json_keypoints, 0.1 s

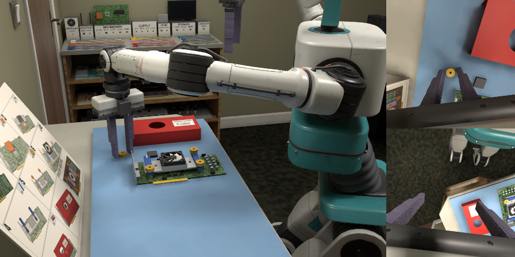R 339 -155 1126, 0 0 -100, 0 100 0, 128. L 579 176 884, 0 0 -100, -65 -76 0, 32. Base. Camera 137 1061 1393, 24 -88 -41, -97 -26 0
{"right": {"points": [338.9, -155.4, 1245.8, 338.8, -229.4, 1125.8, 338.8, -81.4, 1125.8]}, "left": {"points": [579.5, 176.1, 1003.6, 562.5, 155.8, 883.7, 596.4, 195.8, 883.5]}, "base": [0.0, 0.0, 0.000]}

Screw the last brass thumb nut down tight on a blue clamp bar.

{"left": {"points": [578.8, 176.5, 998.4, 568.4, 163.8, 878.5, 589.4, 188.6, 878.4]}, "base": [-0.1, 0.0, 0.000]}
